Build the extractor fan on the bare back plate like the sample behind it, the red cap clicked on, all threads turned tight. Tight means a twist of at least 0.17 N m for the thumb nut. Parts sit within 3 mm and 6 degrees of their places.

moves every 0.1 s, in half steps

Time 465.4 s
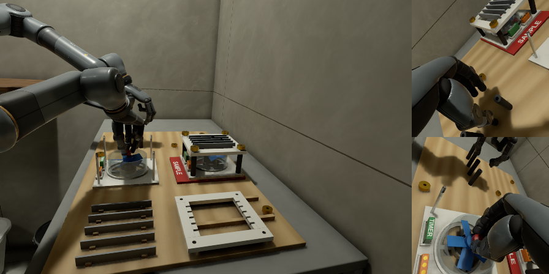C519 R448566410499600501524500597010t517533623i525559625m506560624r486543556e421529301 L442560467500600500400500499035t517479624i526428624m506427624r487459566e334480475

R500508500
R500506500
hold
hold
R500500500500502500500t501507498i500496499m500497499
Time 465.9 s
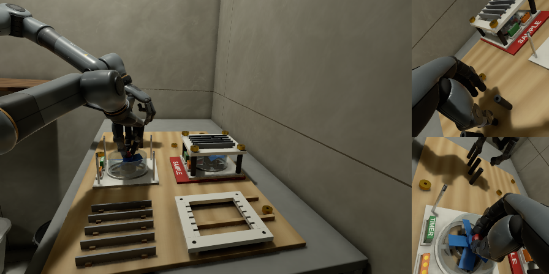C519 R448567411499600501524500597010t517533623i525559625m506560624r486543556e421529301 L442560467500600500400500499035t517479624i526428624m506427624r487459566e334480475

R500498500500504500500t500502500i500499500m500499500
Rt500499500i500501500m500501500
Rt500499500i500501500m500501500
Rt500498500i500502500m500502500
R500498500t500498500i500503500m500503500
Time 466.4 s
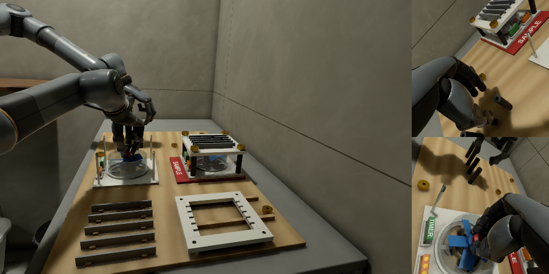C519 R448567411499600501526500597013t517531624i525561625m506561624r486543556e421530301 L442560467500600500400500499035t517479624i526428624m506427624r487459566e334480475

R500486500t500496500i500505500m500505500
R500476500m500503500r500499503
R499482498m500502500r500499505
Rt500505500i500495500m500497500r500498510
Rt500506500i499493500m500495500
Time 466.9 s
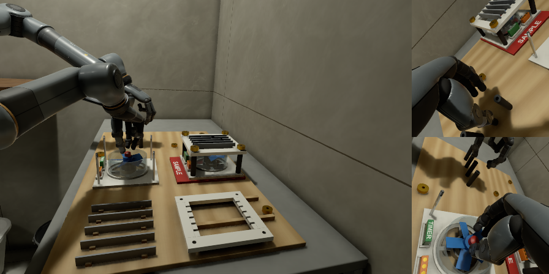C519 R448563410499600501526500597020t517528624i525565625m506565624r487541561e422528300 L442560467500600500400500499035t517479624i526428624m506427624r487459566e334480475

R502502499t500506500
Rt500505500i499493499m500495500
Rt500505500i499493499m500495500
Rt500505500i499494500m500495500
Rt500505500i500495500m500495500
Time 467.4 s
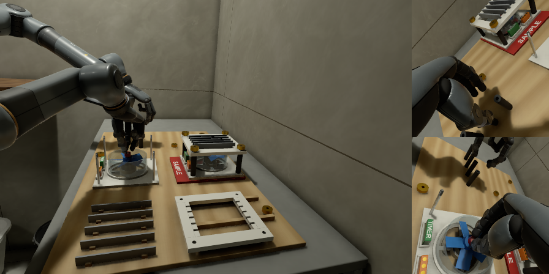C519 R448564410499600501526500597002t517537624i524554625m506557625r487541566e422528300 L442560467500600500400500499035t517479624i526428624m506427624r487459566e334480475

Rt500505500m500495500
Rt500502499m500499499
Rt501507498i500496499m500497499r500500499
R498506501t502514495i499493497m500494497r500500497
R498512501t502519493i499490496m500492497
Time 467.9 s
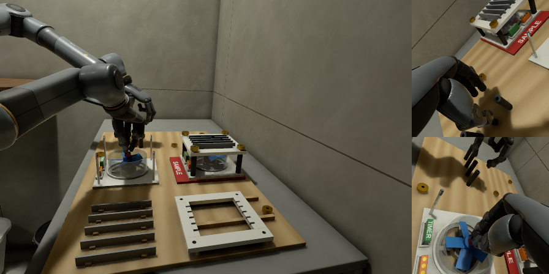C519 R448564410499600501526500597000t516542623i524552625m506552624r487541565e422529300 L442560467500600500400500499035t517479624i526428624m506427624r487459566e334480475

R499514498t502511496i499494497m500496498r500500497
R499516498t502507498i500495498m500499500r500500497
R501522497t502514494i499491496m500496498
R501528497t502511496i499491497m500498499r500500497
R501532497t501506498i499493498m500500501
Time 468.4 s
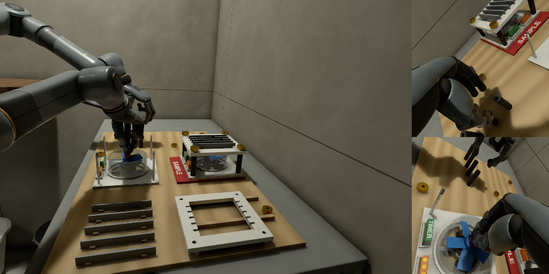C519 R448565411500600502526498597000t516543623i524552625m506550623r487541561e421529301 L442560467500600500400500499035t517479624i526428624m506427624r487459566e334480475

R501536497t501505498i499494498r500501499
Rr500501501
Rm500501500r500500502
R500536496
hold
Lt500497500i500502500m500502500
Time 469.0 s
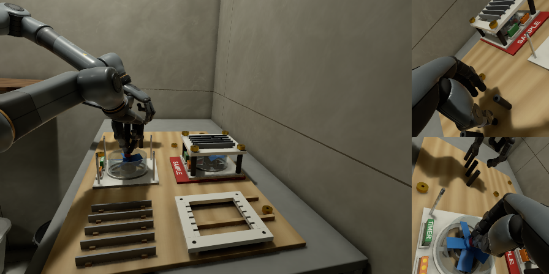C519 R448565411501600502526498597000t516542623i524552625m506550622r487541562e421530301 L442560467500600500400500499035t517479624i526428624m506427624r487459566e334480475

L507508496t500495500i500504500m500505500
L511516490t500495500
L515524486t500496500i500504500m500505500
L516528487t500497499i500501500m500501500
L513534491t500492498i500503499m500503499r500500499
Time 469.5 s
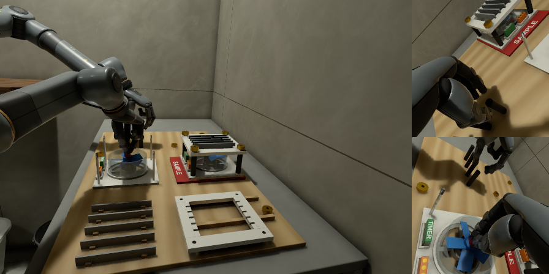C519 R448565411501600502526498597000t516542623i524552625m506550622r487541562e421530301 L444565464500600500400500499024t517473623i525432624m506433624r487459566e337482475

L509536495t500499500i500499500m500501500r500500501
L505532497t500495499i500502500m500503499r500500499
L505524502t500502501i500500501m500501501r500500501
L504516503t500498501i500503501m500504501
L504510503t500498501i500504500
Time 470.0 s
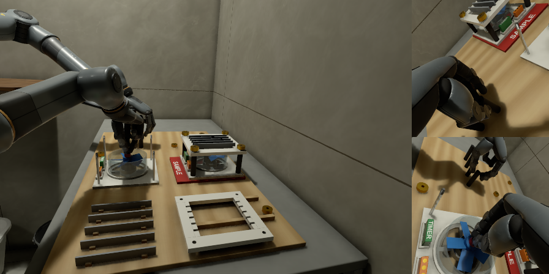C519 R448565411501600502526498597000t516542623i524552625m506550622r487541562e421530301 L444571463500600500400500499019t517470623i525434625m506435625r487459566e339485475

Lt500496500i499506500m500505500
Lt500495500i499506500m500506500
Lt500495500i500505500m500506500
Lt500498500i499506500m500506500
Lt500497499i500503499m500502499
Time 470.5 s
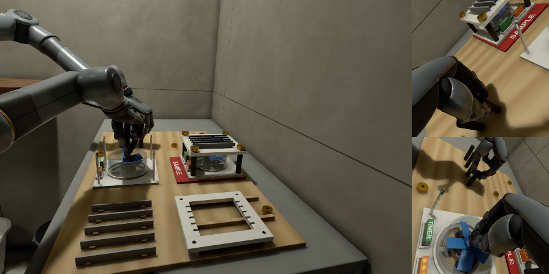C519 R448565411501600502526498597000t516542623i524552625m506550622r487541562e421530301 L444571463500600500400500499008t517467624i525441625m506443626r487459567e339485475

Lt501490496i500504498m500503497r500500498
Lt502483494i500506497m500505496r500500497
Lt502483494i499507497m500506496
Lt501485495i499508497m500507497r500500497
Lt501486495r500500497
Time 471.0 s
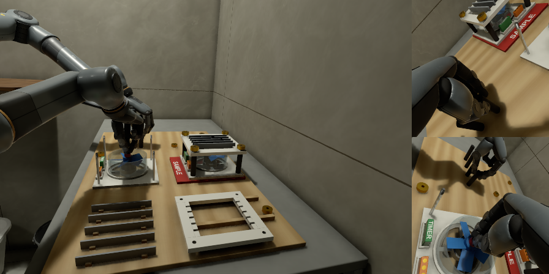C519 R448565411501600502526498597000t516542623i524552625m506550622r487541562e421530301 L444571463500600500400500499006t517464623i525441624m506443624r487459563e339485475

L506504504
L509506504r500500497
hold
hold
Lr500499497
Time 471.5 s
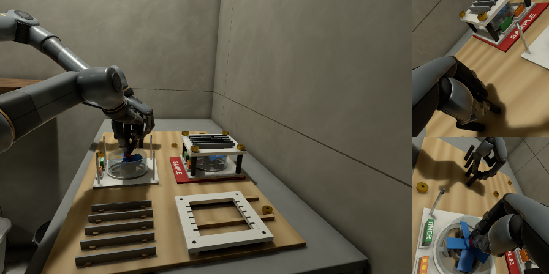C519 R448565411501600502526498597000t516542623i524552625m506550622r487541562e421530301 L445571463500600500400500499006t517464623i525441624m506442624r487459560e340486475

hold
R500534496 L504502503
R500516496 L503482501
R500496496t501505499r500500501 L504458494501502502500r500499499
R501484497498502501500t501501499i500498499m500503501r500500502 L501442466501508502500
